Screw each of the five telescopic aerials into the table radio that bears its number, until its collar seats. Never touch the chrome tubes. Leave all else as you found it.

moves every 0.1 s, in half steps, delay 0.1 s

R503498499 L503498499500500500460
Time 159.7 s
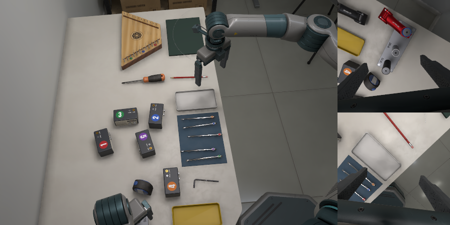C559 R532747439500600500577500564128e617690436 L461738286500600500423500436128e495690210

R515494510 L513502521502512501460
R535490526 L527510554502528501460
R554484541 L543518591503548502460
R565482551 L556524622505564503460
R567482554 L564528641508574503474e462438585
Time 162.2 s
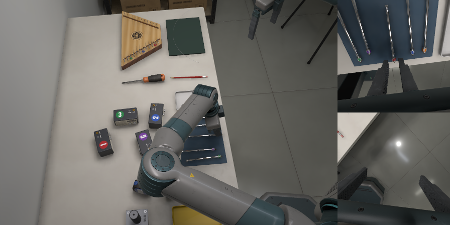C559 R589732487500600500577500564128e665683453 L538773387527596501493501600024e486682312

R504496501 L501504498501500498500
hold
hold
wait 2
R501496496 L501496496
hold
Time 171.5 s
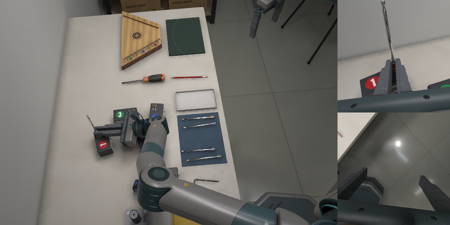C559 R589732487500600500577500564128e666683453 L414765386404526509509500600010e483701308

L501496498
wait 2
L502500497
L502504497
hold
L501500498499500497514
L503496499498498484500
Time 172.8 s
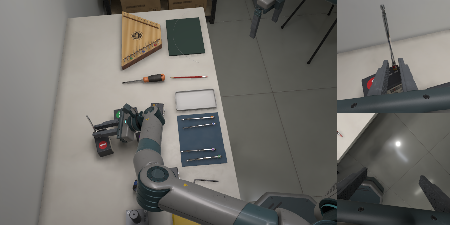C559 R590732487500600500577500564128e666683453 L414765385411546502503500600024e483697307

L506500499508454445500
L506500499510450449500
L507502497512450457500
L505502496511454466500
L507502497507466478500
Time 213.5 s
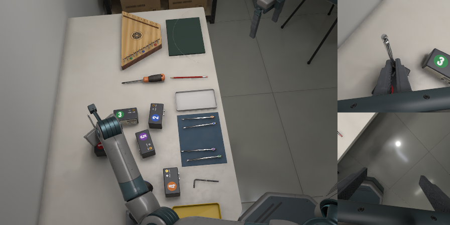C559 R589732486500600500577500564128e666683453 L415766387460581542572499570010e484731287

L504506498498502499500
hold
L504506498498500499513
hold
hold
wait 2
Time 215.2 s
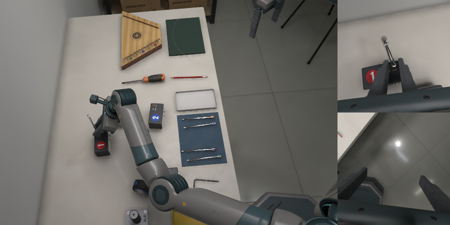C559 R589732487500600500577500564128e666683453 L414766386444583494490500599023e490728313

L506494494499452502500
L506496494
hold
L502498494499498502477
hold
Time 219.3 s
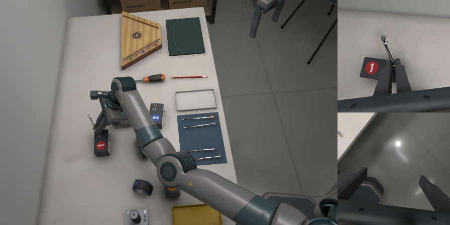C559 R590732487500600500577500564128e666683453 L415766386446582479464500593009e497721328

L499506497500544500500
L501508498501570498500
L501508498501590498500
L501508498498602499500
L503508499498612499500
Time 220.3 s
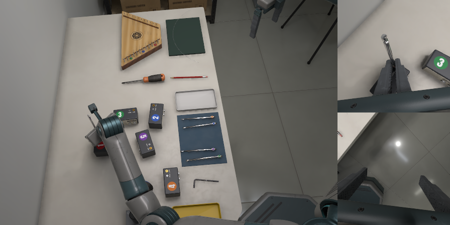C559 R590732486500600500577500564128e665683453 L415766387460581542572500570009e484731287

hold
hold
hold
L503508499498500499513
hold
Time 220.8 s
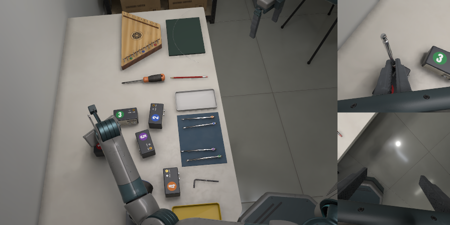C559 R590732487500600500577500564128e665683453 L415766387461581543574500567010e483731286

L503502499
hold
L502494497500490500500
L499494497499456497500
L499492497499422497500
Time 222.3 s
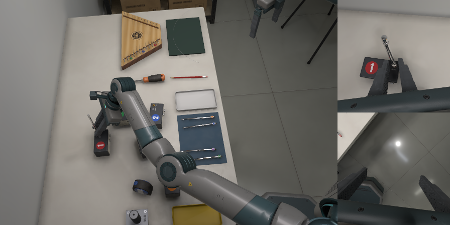C559 R590732487500600500577500564128e666683453 L415766386447582479464500593022e497720328

L501498496
L502498497500500500500
hold
L502500497500506500500
L501504498500528500500
L501506498500552500500
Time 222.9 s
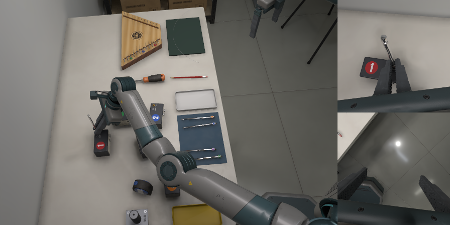C559 R590732487500600500577500564128e666683453 L415766386446582479464500593009e497720328

L501508498501576498500
L501508498501592498500
L501508498498606499500
L503508499498614499500
L503508499498616499500
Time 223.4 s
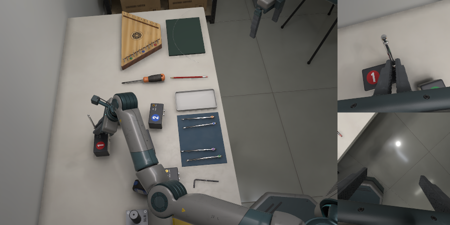C559 R590732487500600500577500564128e666683453 L415766387444582513523499597009e487731299

L504508501498610499500
L504506498500580500500
L504506498
hold
hold
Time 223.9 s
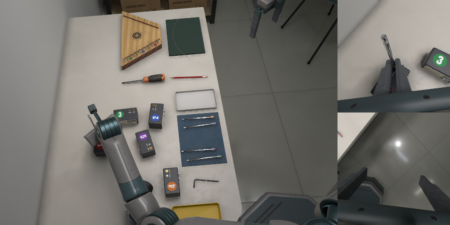C559 R590732487500600500577500564128e665683453 L415766387461581543573499568009e483731286

L504506498498502499500
hold
hold
L502506497498500499513
hold
hold
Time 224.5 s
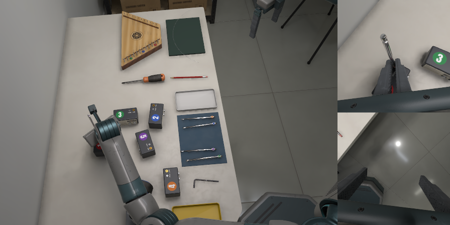C559 R589732487500600500577500564128e665683453 L415766387461581543574500567018e483731286

hold
L503496499500480500500
L501494498500446500500e513508549
L503490499500414500500
L499490497500386500500
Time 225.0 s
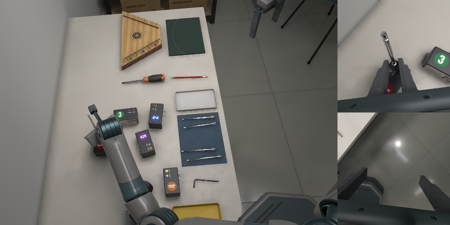C559 R589732486500600500577500564128e666683453 L415767387457582538567500575022e484731288

L501492496499370502500
L502492494499376502500
L504492493498394503500
L504492493498410503500
L506494494498432503500
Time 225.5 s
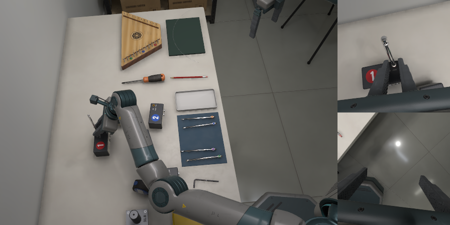C559 R589732487500600500577500564128e666683453 L414767386444583493487500599022e493725319

L506494494499458502500
L506494494499480502500
L503496495
L501498496499498502478
hold
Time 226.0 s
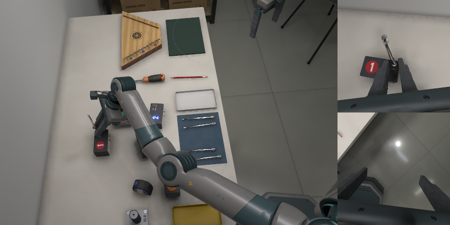C559 R590732487500600500577500564128e666683453 L415766386447582479463500593019e497720329

L502498497500500500500
hold
L502500497500512500500
L501504498500534500500
L501506498500560500500
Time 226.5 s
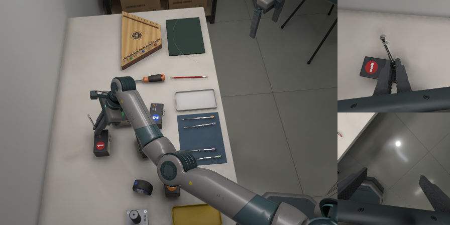C559 R590732487500600500577500564128e666683453 L415766386446582479464500593010e497720328

L501506498501582498500
L501506498501598498500
L501506498500608500500
L503508499498614499500
L503508499497616501500
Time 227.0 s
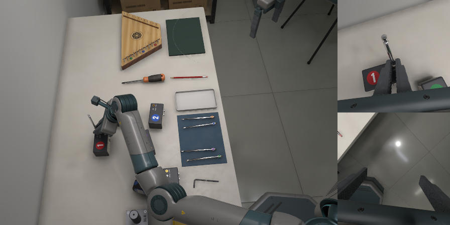C559 R590732487500600500577500564128e666683453 L415766387444582512520499598010e488731303

L506506499497602501500
L504506498499568502500
hold
hold
L504506498498504499500
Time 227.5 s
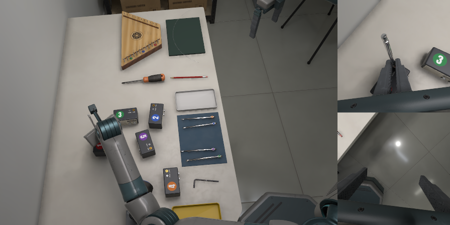C559 R589732486500600500577500564128e666683453 L415766387460581543573499569010e484731287

hold
hold
L502506497498500499513
hold
L501500498498498499500
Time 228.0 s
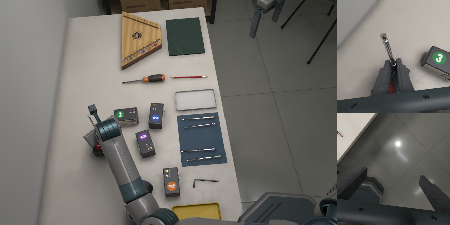C559 R589732487500600500577500564128e666683453 L415767387461582543574500568023e484732286

L501494498498472499500
L501492498498436499500
L501490498500404500500
L501490498500378500500
L501490496501368503500
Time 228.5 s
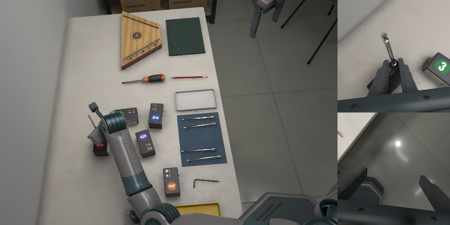C559 R589732486500600500577500564128e666683453 L415767387452583530553500585023e485731292

L503492495499380504500
L504492493498400503500
R502498497 L504494493498416503500
L504494493499440502500
L506494494499464502500
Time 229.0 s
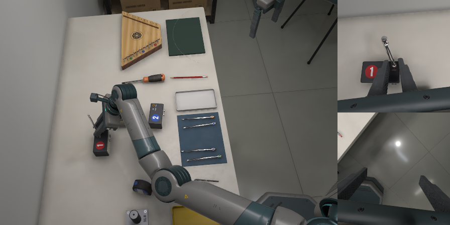C559 R589732487500600500577500564128e666683453 L414766386445583488478500597023e494724321

hold
L503498495499496502477
hold
L502498497500500500500
hold
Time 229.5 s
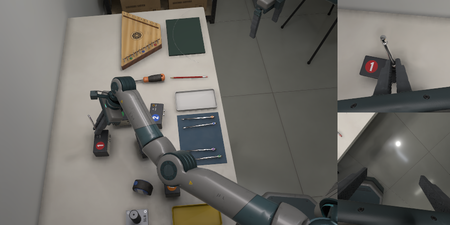C559 R590732487500600500577500564128e666683453 L415766386447582479463500593010e497720329

hold
L501502498500516500500
L501506498500536500500
L501508498500558500500
L501508498500570500500
L501508498501580498500
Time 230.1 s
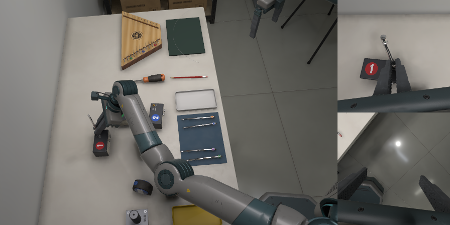C559 R590732487500600500577500564128e666683453 L415766386443582490483500599010e492727316

L503508499499586497500
L503508499498592499500
L503508499498594499500
L503508499498596499500
L504508501498592499500
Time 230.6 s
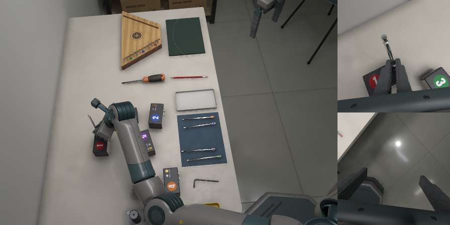C559 R590732486500600500577500564128e666683453 L415766387447582522538499593010e486732297

L503506499497570501500
hold
hold
L504506498
L504506498500502500500
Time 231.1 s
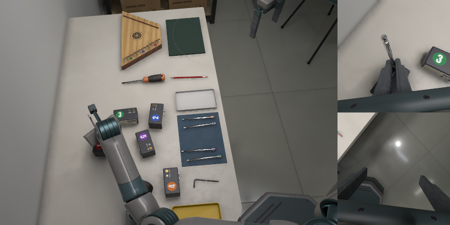C559 R590732486500600500577500564128e666683453 L415766387461582542573500568010e483731287

hold
hold
hold
L504506498498500499513
hold
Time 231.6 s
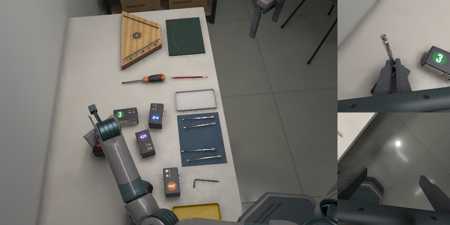C559 R590732487500600500577500564128e666683453 L415766387461581543574500568018e483731286

hold
L501498498
L501496498500486500500
L501494498500454500500
L501490498500420500500e518508574
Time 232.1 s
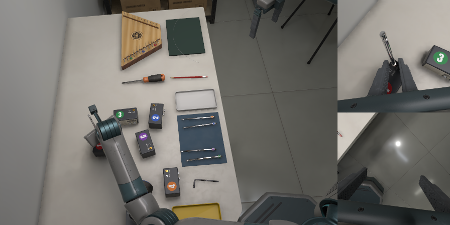C559 R589732486500600500577500564128e666683453 L415767387460582541571500570023e484731286

L499490497500390500500
L501492496500370500500
L501492496499372502500
L503492495498390503500
L506492494498408503500
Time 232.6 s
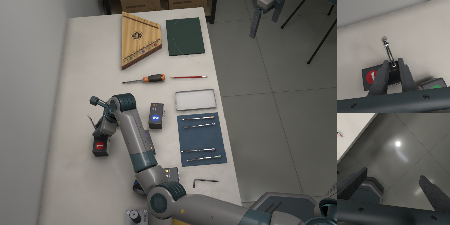C559 R589732487500600500577500564128e666683453 L414767387444583498495499600023e491728314

L507494493498426503500
L506494494499452502500
hold
hold
L502498494499498502477
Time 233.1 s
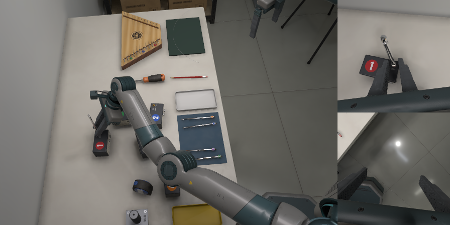C559 R590732487500600500577500564128e666683453 L415766386447582479463500593023e497720329

hold
hold
hold
L502500497500508500500
L501504498501526498500
L501508498501546498500
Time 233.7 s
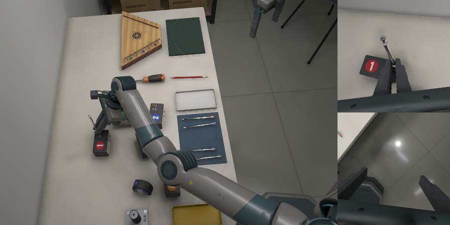C559 R590732487500600500577500564128e666683453 L415766386446582479463500593010e497720329

L501508498501564498500
L501508498500576500500
L503508499500584500500
L503508499498590499500
L503508499498594499500
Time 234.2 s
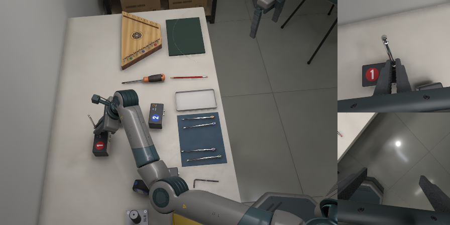C559 R590732486500600500577500564128e666683453 L415766387442582504505499600010e490730309

L504508501498596499500
L504508501498594499500
L506508499497582501500
L504508498497556501500
hold
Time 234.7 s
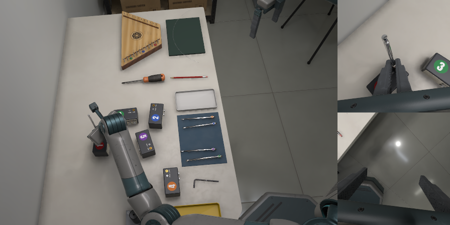C559 R590732486500600500577500564128e666683453 L415766387458581540568499573010e484731287

hold
hold
hold
L504508498498500499513
hold
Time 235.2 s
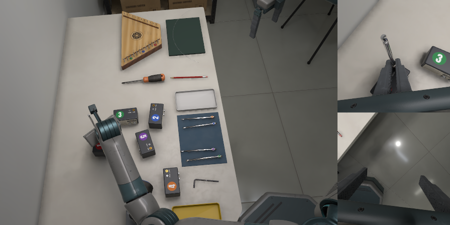C559 R590732487500600500577500564128e666683453 L415766387461581543574500567012e484731286

L501500498500498500500
L501492498500470500500
L501490496500436500500
L501490498500404500500
L499490497500378500500
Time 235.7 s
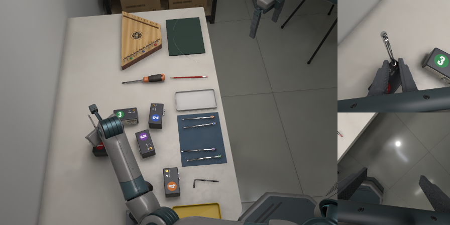C559 R589732486500600500577500564128e666683453 L415767387456582537564500577023e484732289

L501490496499368502500
L503490495499380502500
L505492496498400503500
L506492494498416503500
L506494494498440503500
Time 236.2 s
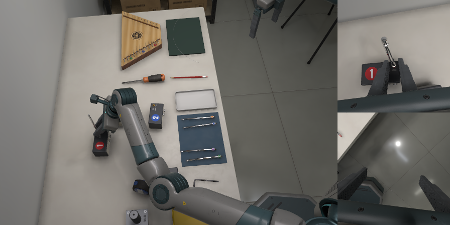C559 R589732487500600500577500564128e666683453 L415767387444583494488499599023e492727316

hold
L504496493499486502500
L502498494500494500477
L501498496500498500500
hold
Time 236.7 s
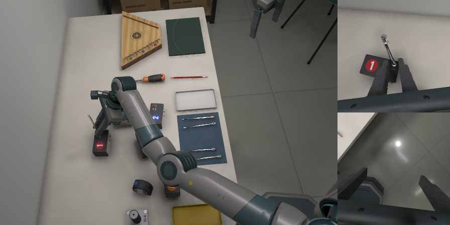C559 R590732487500600500577500564128e666683453 L415766386447582479463500593014e497720329

hold
hold
L501502498502516501500
L501506498502536501500
L501506498500556500500
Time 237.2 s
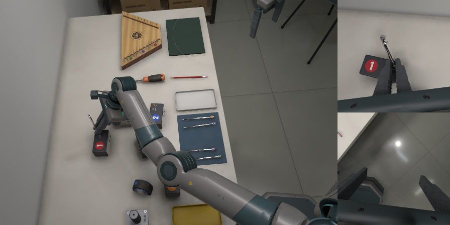C559 R590732487500600500577500564128e666683453 L415766386446582480466500594010e497720328

L502506497501570498500
L501506498499580497500
L501506498498588499500
L503506499498592499500
L503506499498596499500
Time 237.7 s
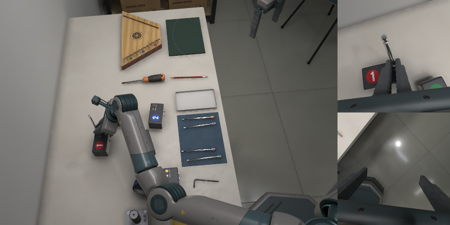C559 R590732487500600500577500564128e666683453 L415766387443582511518499598010e489730307

L503506499498596499500
L504506498497592501500
L504506498499570502500
hold
hold
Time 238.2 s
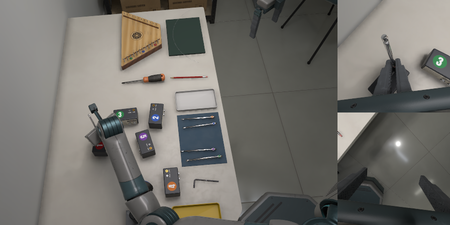C559 R590732486500600500577500564128e666683453 L415766387460581542572499569010e484731287

hold
L504506498498502499500
hold
hold
L502506497498500499513
hold
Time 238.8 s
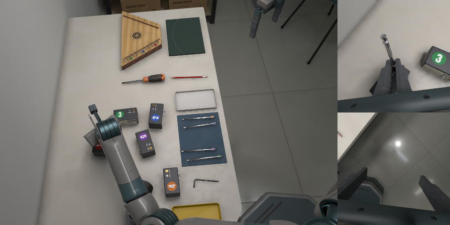C559 R589732486500600500577500564128e666683453 L415766387461581543574500568012e483731286

hold
hold
L503496499500488500500
L501494498500454500500
L501490498500420500500
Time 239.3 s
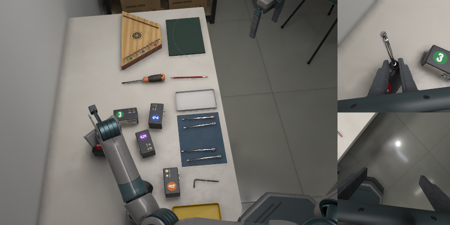C559 R589732486500600500577500564128e666683453 L415767387460582541571500570023e484731288

L499490497500388500500
L502490497500368500500
L503492495499372502500
L506492494498392503500
L504492493498410503500
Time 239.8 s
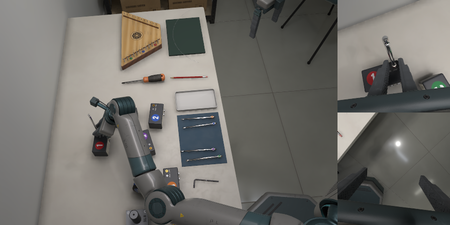C559 R589732487500600500577500564128e666683453 L415767387444583506510499600023e489729307

L504492493498426503500
L504494493499452502500
hold
L503498495499490502500
L502498497499496502477
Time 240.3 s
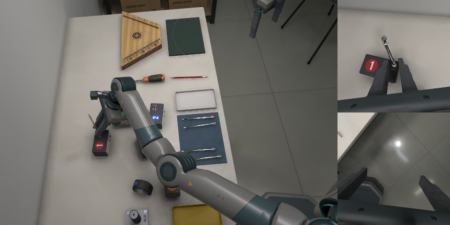C559 R590732487500600500577500564128e666683453 L415766386447582479463500593023e497720328

L502498497
L502498497500500500500
hold
L502498497500506500500
L502504497500524500500
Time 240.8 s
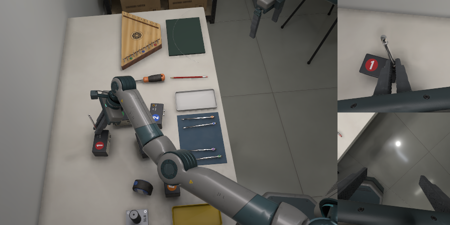C559 R590732487500600500577500564128e666683453 L415766386447582478462500593009e497720329

L502506497500544500500
L502506497500562500500
L502506497501574498500
L501506498499582497500
L501506498498590499500
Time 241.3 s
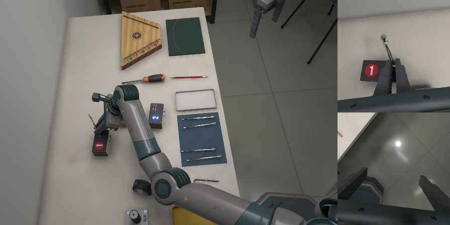C559 R590732487500600500577500564128e666683453 L415766387442582499498499600009e489729309

L503506499498594499500
L503506499498596499500
L503506499498596499500
L504506498500586500500
L504506498500558500500
